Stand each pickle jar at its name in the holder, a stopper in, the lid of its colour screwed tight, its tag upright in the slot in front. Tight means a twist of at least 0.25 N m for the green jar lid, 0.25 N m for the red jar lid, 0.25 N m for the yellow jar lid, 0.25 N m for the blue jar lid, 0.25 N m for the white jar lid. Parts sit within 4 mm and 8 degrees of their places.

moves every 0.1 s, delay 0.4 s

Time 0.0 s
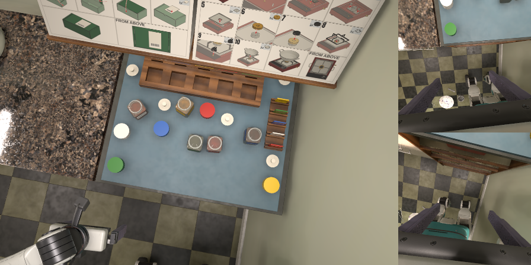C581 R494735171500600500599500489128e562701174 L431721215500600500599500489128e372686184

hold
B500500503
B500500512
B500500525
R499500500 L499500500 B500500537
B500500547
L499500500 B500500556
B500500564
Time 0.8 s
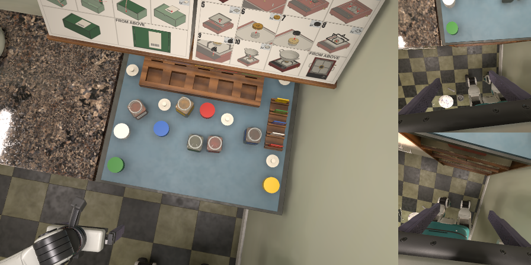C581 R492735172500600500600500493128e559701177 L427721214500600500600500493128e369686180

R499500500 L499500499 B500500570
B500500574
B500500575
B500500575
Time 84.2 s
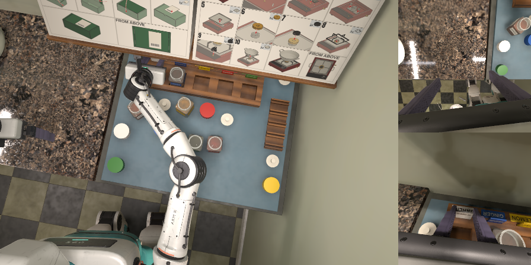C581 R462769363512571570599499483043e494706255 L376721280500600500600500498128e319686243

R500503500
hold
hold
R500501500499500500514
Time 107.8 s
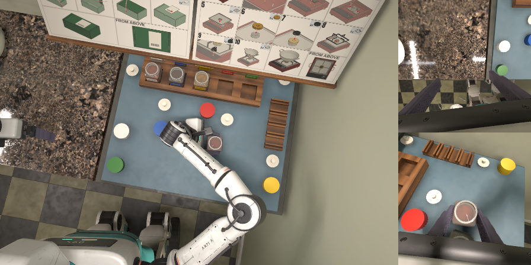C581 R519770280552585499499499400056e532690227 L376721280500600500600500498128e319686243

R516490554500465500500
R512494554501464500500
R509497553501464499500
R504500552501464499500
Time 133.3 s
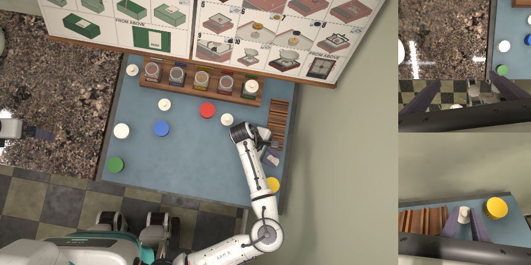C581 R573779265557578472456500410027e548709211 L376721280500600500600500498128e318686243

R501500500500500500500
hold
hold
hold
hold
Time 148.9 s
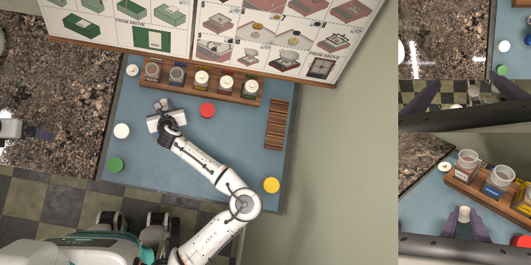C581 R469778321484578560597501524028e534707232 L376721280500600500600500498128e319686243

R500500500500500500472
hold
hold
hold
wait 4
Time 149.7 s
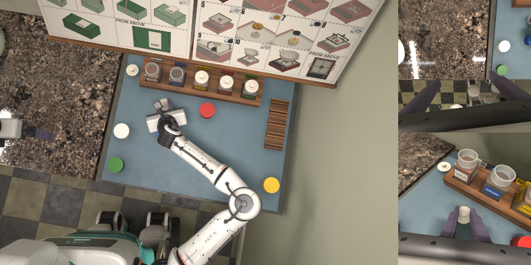C581 R469779321484578560597501524014e534707232 L376721280500600500600500498128e319686243

R500496500
R500491500
R500478500500502500500
R502466500500504500500e500483496
R506454504500507500500e497477497
R510449511500510500500e493477500
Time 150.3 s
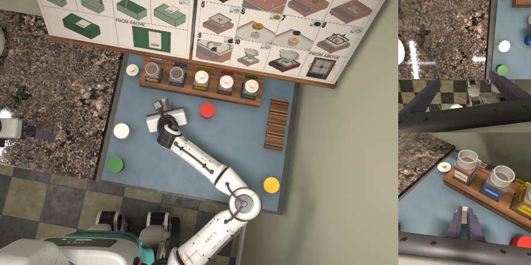C581 R469777321484578560597501524013e534706232 L376721280500600500600500498128e319686243

R517455525499513500500
R522466537499515500500
R521482542500514500500
R519496540501511499500
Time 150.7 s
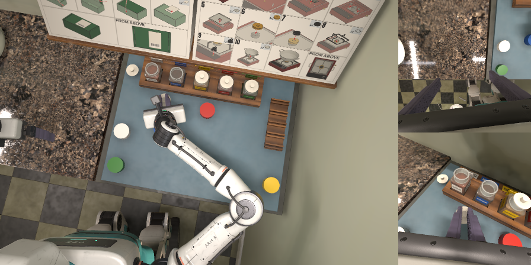C581 R472755325492578562599501512013e533698231 L376721280500600500600500498128e319686243

R514502529501508499500
R508504517501505500500e489500508
R503503508
R501501503
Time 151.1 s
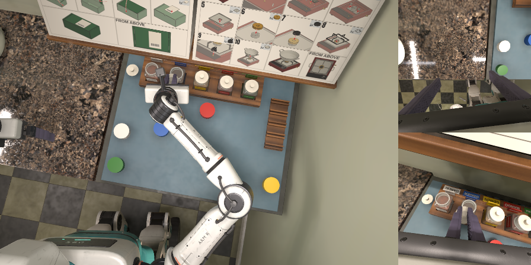C581 R480749340503579561600501494014e523695238 L376721280500600500600500498128e319686243

hold
hold
R500504499501500499500
R499507499
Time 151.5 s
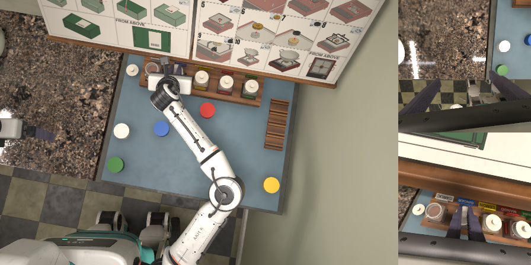C581 R482750345506579562599501490014e520695241 L376721280500600500600500498128e319687243

R499508499
R500508500
R500508500
R500508500
R500506500
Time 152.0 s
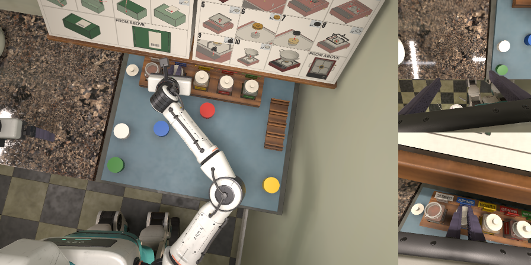C581 R482752345506578562599500490014e520696241 L376721280500600500600500498128e319687243

R500503500
hold
hold
R500501500500500500514
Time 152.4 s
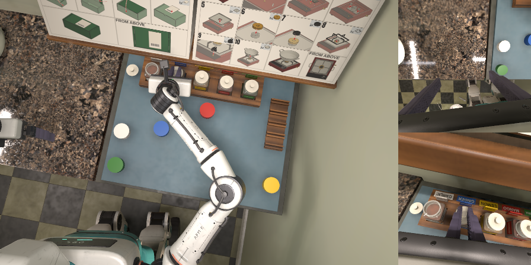C581 R482755345506578562599500490014e521697241 L376721280500600500600500498128e319687243

hold
hold
hold
hold
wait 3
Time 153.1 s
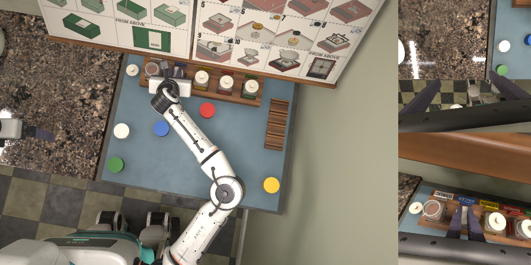C581 R482756345506578563599500490028e521698241 L376721280500600500600500498128e319687243

R500497497
R500493494
R500487490
R496482486
R482482487499501500500
R466485490499502500500e482486508
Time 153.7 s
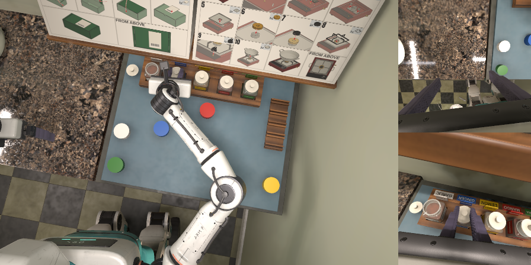C581 R482754343506578563599500490028e522697240 L376721280500600500600500498128e319687243

R453494495500504500500e469487516
R447502501500505499500e459492521
R447512506500506500500e452500524
R449520510500506500500e449507523
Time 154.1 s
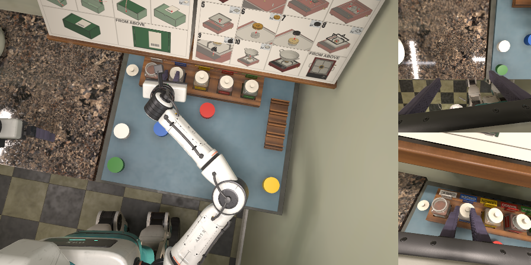C581 R472747338507578562599501487028e519692240 L376721280500600500600500498128e319686243

R454528515500506500500e448515521
R460533518501505500500
R470536519501504500500
R479535518501503500500
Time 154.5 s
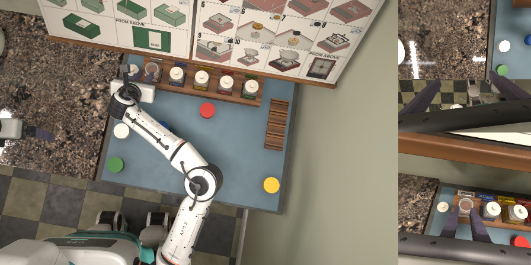C581 R451752340513578561598500479028e499692250 L376721280500600500600500498128e319686243

R488526514
R495516509
R500506505
R501502502
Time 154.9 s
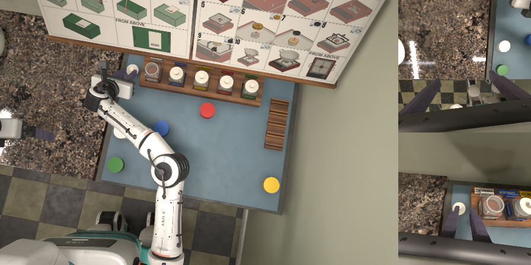C581 R436768349518578560596499472028e479703256 L376721280500600500600500498128e319686243

R501500501500500500500
hold
hold
R501504502
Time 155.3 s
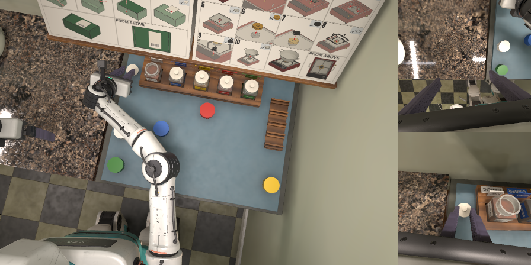C581 R436771350518578560596500472028e476706257 L376721280500600500600500498128e319686243

R501508504
R502511506
R502511508
R502512509
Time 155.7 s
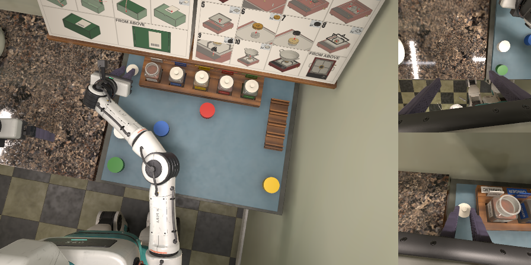C581 R436772351518578560596500472028e476707257 L376721280500600500600500498128e318686243

R502511509
R502508506
R501503503
R500501501
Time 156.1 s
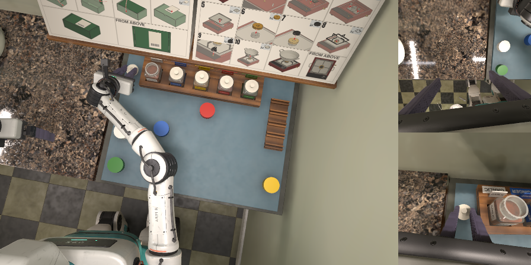C581 R437776354518578560596500472028e473711257 L376721280500600500600500498128e318686243

hold
hold
hold
R500500500500500500472
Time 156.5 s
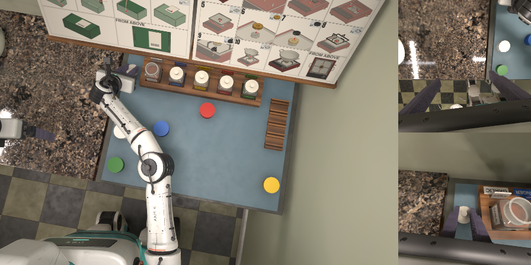C581 R437779356518578560596500472028e472713257 L376721280500600500600500498128e318686243

hold
hold
hold
hold
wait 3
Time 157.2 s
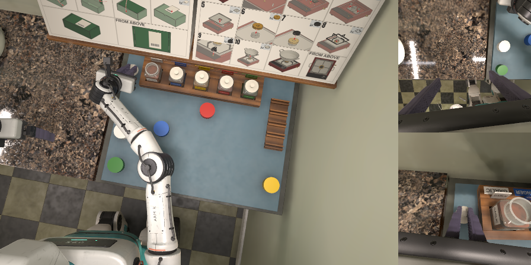C581 R437779356518578560596500472014e472713257 L376721280500600500600500498128e318686243

R500497500
R500493500
R500484498e503488499
R500475494e507479498
R501465485500501500500
R502459475500503500500
R508458470499504500500
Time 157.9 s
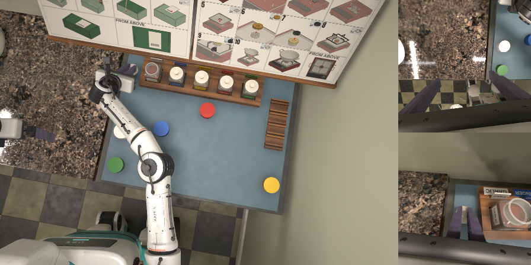C581 R437777356517578560596500472014e472711257 L376721280500600500600500498128e318686243

R517461472499504500500
R530470485499504500500
R541480500499504500500e525486492
R540492512499503500500
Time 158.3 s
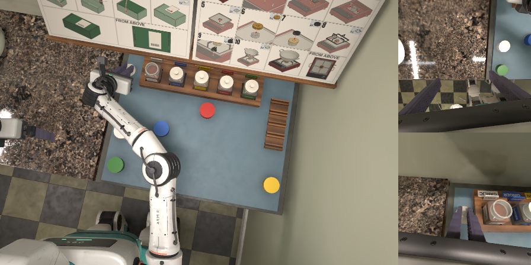C581 R439758346519577560595500469014e481698255 L376721280500600500600500498128e319686243

R532499517
R521503514
R512502510
R505501505
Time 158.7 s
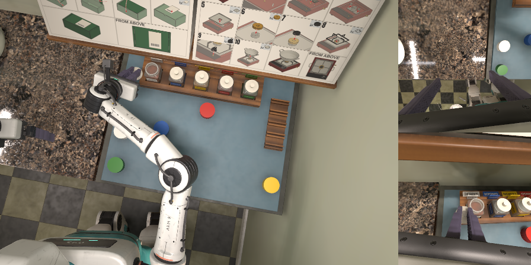C581 R454749344522578558594500465014e492692252 L376721280500600500600500498128e319686243

hold
hold
R499504499
R499507499
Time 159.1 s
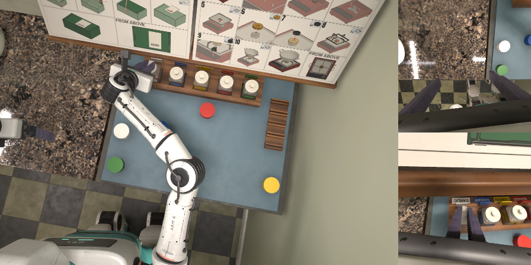C581 R460750349523578558593500464014e493694252 L376721280500600500600500498128e319686243

R499508499
R500508500
R500508500
R500507500
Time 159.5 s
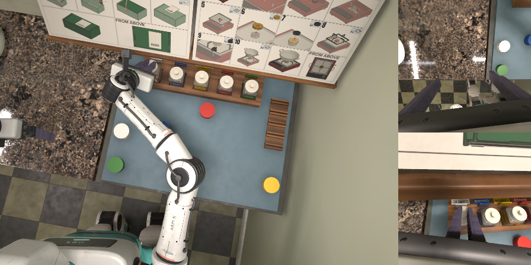C581 R460752349523578558593500464014e494695252 L376721280500600500600500498128e319686243

R500505500
R500503500
hold
hold
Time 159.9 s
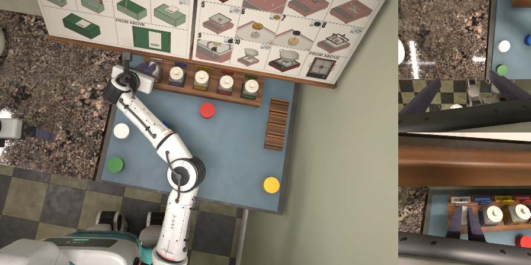C581 R460755349523578558593500464014e494696253 L376721280500600500600500498128e319686243

hold
R500500499500500500514
hold
hold
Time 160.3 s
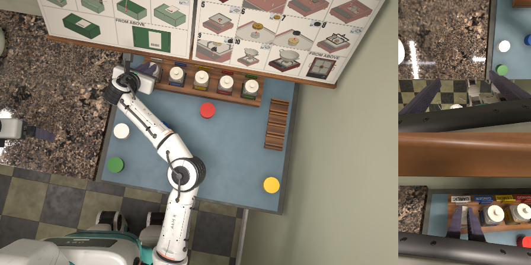C581 R460756349523578559593500464014e494697253 L376721280500600500600500498128e319686243

hold
hold
hold
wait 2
R499498499500500500540
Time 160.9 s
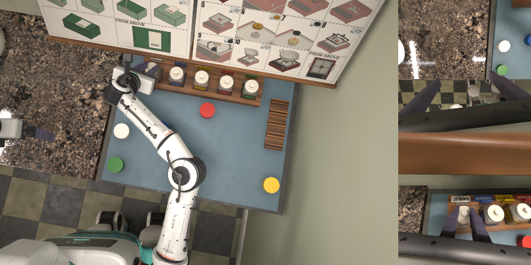C581 R460756348523578559593500464028e494696253 L376721280500600500600500498128e319686243

R498494496500500500540
R496488491500500500540
R494484486500500500535
R490486477501499500500e509484492
R486491467502498500500e512483491
R482502459502496499500e512488492
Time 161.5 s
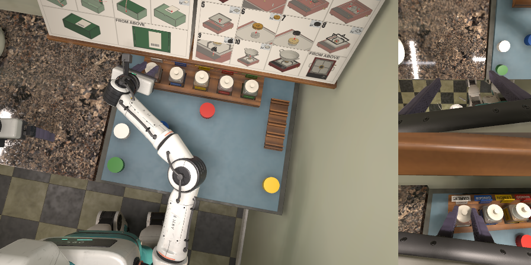C581 R459753347523578559593500464055e495695252 L376721280500600500600500498128e319686243

R478512455502494499500e511494494
R477518454502494499500e507497496
R477520454502494499500e502498498
R477521454502494499500e498500501
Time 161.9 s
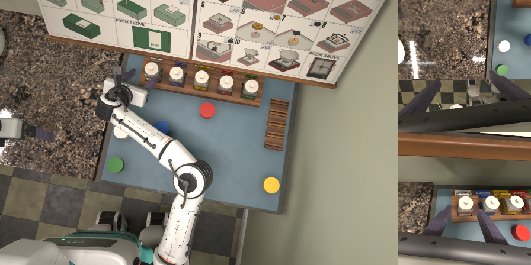C581 R453749333521576562595500468069e500688248 L376721280500600500600500498128e319686243

R477521454502494499500e493501503
R477523454502494500500e489502505
R477522455502494500500e484505507
R479519460501494499500e482505507
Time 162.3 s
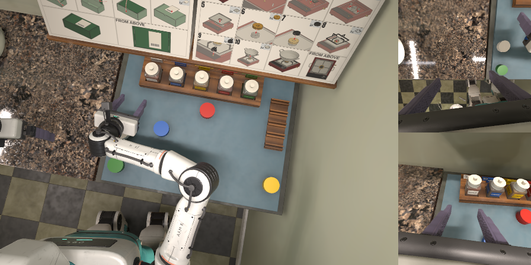C581 R443758312516573567597500477069e502687247 L376721280500600500600500498128e319686243

R482517467501495499500e482505507
R488512477501497500500e485504505
R493507486
R497504493
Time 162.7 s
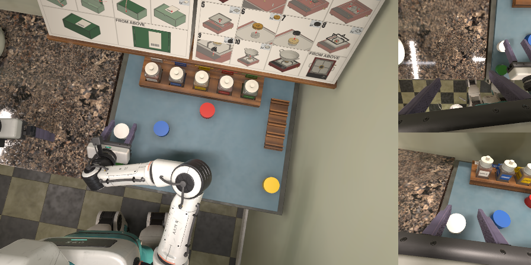C581 R433767293510570570599500486069e495689250 L376721280500600500600500498128e319686243

hold
R500500500
R500500500500499500500
hold
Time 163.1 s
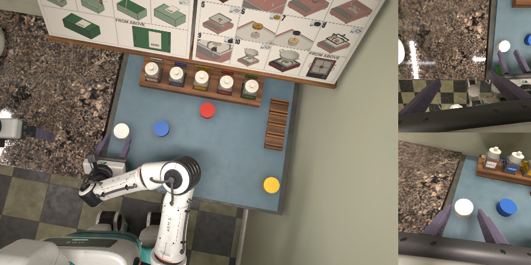C581 R429770286508569572599500489069e490690252 L376721280500600500600500498128e319686243

hold
R500503503
R500507507500501500500
R501512511
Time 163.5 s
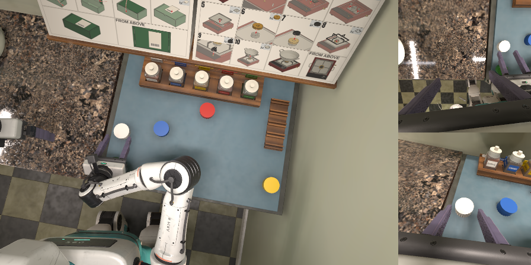C581 R429771286507569572599500490069e490691252 L376721280500600500600500498128e319686243

R501515515
R502517517
R502516516
R501510510
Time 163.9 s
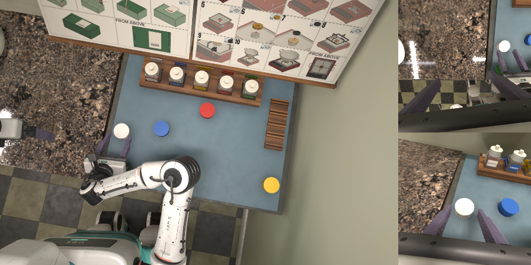C581 R429774289508570571599500489069e490693252 L376721280500600500600500498128e319686243

R500504504
R500501501
hold
hold
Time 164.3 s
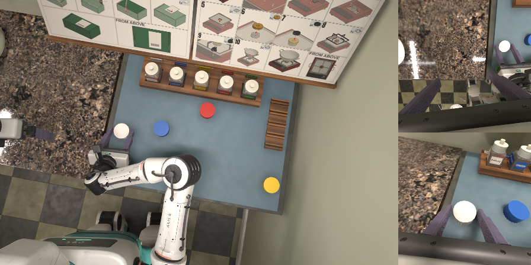C581 R430780295508570571599500489069e491697254 L376721280500600500600500498128e319686243

R500500500500500500460
R500500500500500500460
R500500500500500500460
hold
R500500500500500500460
R500500500500500500490
R500500500500500500490
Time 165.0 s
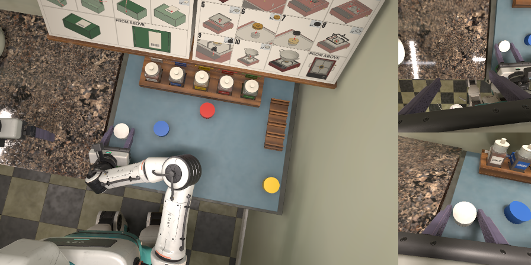C581 R430780295508570571599500489060e491698254 L376721280500600500600500498128e319686243

R500500500500500500490
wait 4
R500497500
R500492500e501492498
R501484503e504488496
R504476507e509484493
R509466516e517482490
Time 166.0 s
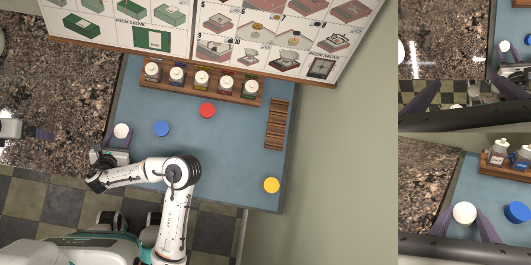C581 R430780295508570571599500489057e491697254 L376721280500600500600500498128e319686243

R513460525e522480487
R516461532e522484487
R519464536e521488488
R521469539e518492490
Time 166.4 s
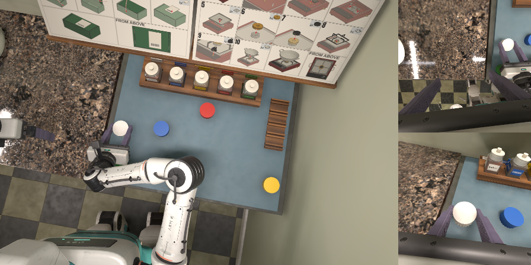C581 R432769299508570571599500489057e495691251 L375721280500600500600500498128e319686243

R523474541e515497492
R524480543e511501495
R525485545e507504499
R525491546e505508502
